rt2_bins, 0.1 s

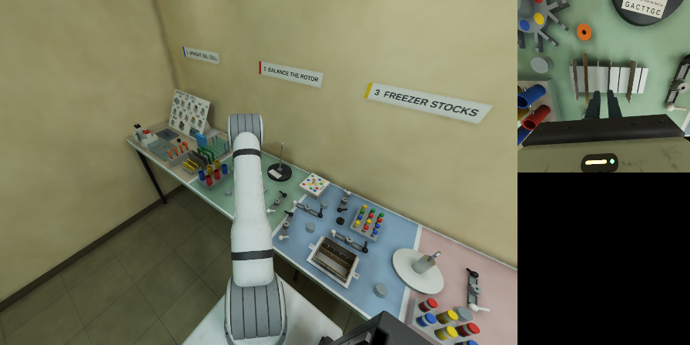R 523 -467 875, 0 0 -100, -99 -14 0, 12. Base. Camera -22 86 1581, 48 -57 -67, -76 -64 0

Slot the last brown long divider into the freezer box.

0 136 127 122 127 129 123 226 128 128 128
